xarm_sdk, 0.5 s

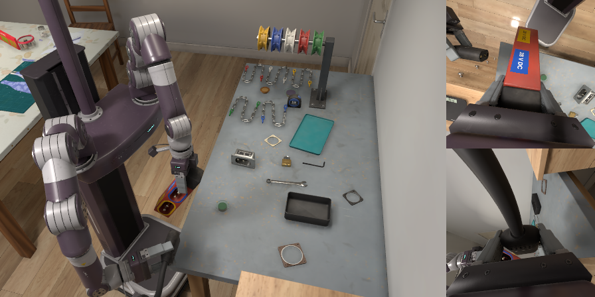R 428 -248 185, 59 81 -5, 2 -7 -100, 69. L 375 -54 300, 3 -7 -100, -31 95 -8, 63. Base. Camera 892 -668 1204, -37 62 -69, 88 48 -4
right.set_servo_cartesian([428.1, -248.2, 185.5, -92.9, -3.4, -35.9])
right.set_gripper_position(628)
left.set_servo_cartesian([374.6, -54.3, 300.3, -175.5, 0.2, -161.6])
left.set_gripper_position(573)
base.move(0.0, 0.0, 0.0)

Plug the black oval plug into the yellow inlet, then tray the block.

right.set_servo_cartesian([427.3, -230.0, 186.7, -95.3, -1.8, -35.8])
right.set_gripper_position(538)
left.set_servo_cartesian([375.8, -52.3, 301.8, -175.5, 6.7, -160.9])
left.set_gripper_position(481)
base.move(-0.1, -0.2, 0.0)
